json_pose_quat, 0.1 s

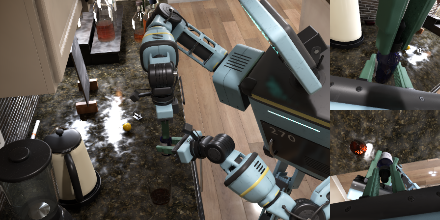R 394 -308 196, 0 0 -100, -67 -74 0, 22. L 396 -318 138, 18 -94 -30, -98 -19 1, 35. Camera 1148 447 1039, -58 -57 -58, -67 74 -7
{"right": {"position": [0.394, -0.308, 0.196], "rotation": [0.002, 0.932, -0.362, 0.002], "gripper": 0.022}, "left": {"position": [0.396, -0.318, 0.138], "rotation": [0.380, 0.623, -0.512, 0.454], "gripper": 0.035}}

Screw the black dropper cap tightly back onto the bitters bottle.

{"right": {"position": [0.395, -0.310, 0.195], "rotation": [0.004, 0.827, -0.562, 0.005], "gripper": 0.013}, "left": {"position": [0.394, -0.318, 0.139], "rotation": [0.377, 0.623, -0.515, 0.453], "gripper": 0.030}}
